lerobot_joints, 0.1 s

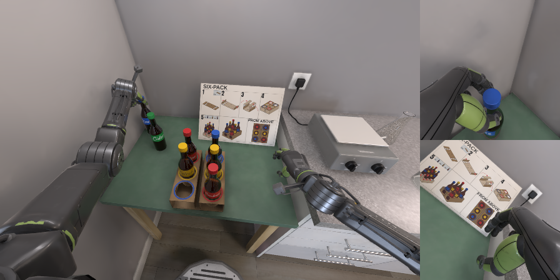R joints 21 59 -45 127 -1 -53 66, 487 -218 133, 47 6 -88, 87 11 47, 44, tips 15 17 124, 24 76 125, 6 76 125, -10 40 66, -22 39 60. L joints 65 18 -7 39 -4 -58 74, 761 428 203, 54 -21 -82, -35 -94 1, 30, tips 15 -24 124, 24 -69 125, 6 -69 125, -10 -41 66, -22 -39 59. Torso joints 455. Base. Head 6 45. Camera 105 8 626, 70 7 -71, 11 -99 0
{"right_j1.pos": 21.3, "right_j2.pos": 58.7, "right_j3.pos": -44.7, "right_j4.pos": 127.1, "right_j5.pos": -0.6, "right_j6.pos": -53.1, "right_j7.pos": 65.6, "right_grip.pos": 46, "right_thumb_x.pos": 15.3, "right_thumb_y.pos": 17.4, "right_thumb_z.pos": 124.1, "right_index_x.pos": 23.9, "right_index_y.pos": 76.1, "right_index_z.pos": 125.4, "right_middle_x.pos": 6.2, "right_middle_y.pos": 76.1, "right_middle_z.pos": 125.2, "right_ring_x.pos": -10.0, "right_ring_y.pos": 40.0, "right_ring_z.pos": 65.7, "right_little_x.pos": -21.6, "right_little_y.pos": 38.6, "right_little_z.pos": 59.7, "left_j1.pos": 65.1, "left_j2.pos": 18.5, "left_j3.pos": -6.6, "left_j4.pos": 38.8, "left_j5.pos": -4.3, "left_j6.pos": -58.3, "left_j7.pos": 74.1, "left_grip.pos": 31, "left_thumb_x.pos": 15.1, "left_thumb_y.pos": -24.1, "left_thumb_z.pos": 124.1, "left_index_x.pos": 23.7, "left_index_y.pos": -68.8, "left_index_z.pos": 125.3, "left_middle_x.pos": 6.3, "left_middle_y.pos": -68.9, "left_middle_z.pos": 125.1, "left_ring_x.pos": -10.0, "left_ring_y.pos": -40.6, "left_ring_z.pos": 65.6, "left_little_x.pos": -21.6, "left_little_y.pos": -38.8, "left_little_z.pos": 59.4, "t1.pos": 455.0, "forward.pos": 0.0, "left.pos": 0.0, "turn_left.pos": 0.0, "pan.pos": 6.1, "tilt.pos": 44.9}

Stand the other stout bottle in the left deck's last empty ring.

{"right_j1.pos": 21.3, "right_j2.pos": 58.7, "right_j3.pos": -44.7, "right_j4.pos": 127.1, "right_j5.pos": -0.6, "right_j6.pos": -53.1, "right_j7.pos": 65.6, "right_grip.pos": 45, "right_thumb_x.pos": 15.2, "right_thumb_y.pos": 16.8, "right_thumb_z.pos": 124.2, "right_index_x.pos": 23.9, "right_index_y.pos": 76.1, "right_index_z.pos": 125.3, "right_middle_x.pos": 6.2, "right_middle_y.pos": 76.3, "right_middle_z.pos": 125.3, "right_ring_x.pos": -9.6, "right_ring_y.pos": 40.1, "right_ring_z.pos": 66.4, "right_little_x.pos": -21.4, "right_little_y.pos": 38.6, "right_little_z.pos": 59.7, "left_j1.pos": 65.3, "left_j2.pos": 18.4, "left_j3.pos": -6.7, "left_j4.pos": 38.3, "left_j5.pos": -4.4, "left_j6.pos": -58.0, "left_j7.pos": 74.1, "left_grip.pos": 24, "left_thumb_x.pos": 15.2, "left_thumb_y.pos": -27.1, "left_thumb_z.pos": 124.1, "left_index_x.pos": 23.7, "left_index_y.pos": -63.8, "left_index_z.pos": 125.3, "left_middle_x.pos": 6.3, "left_middle_y.pos": -63.9, "left_middle_z.pos": 125.1, "left_ring_x.pos": -10.0, "left_ring_y.pos": -40.7, "left_ring_z.pos": 65.4, "left_little_x.pos": -21.4, "left_little_y.pos": -38.7, "left_little_z.pos": 59.4, "t1.pos": 455.0, "forward.pos": 0.0, "left.pos": -0.1, "turn_left.pos": 0.0, "pan.pos": 6.1, "tilt.pos": 44.9}
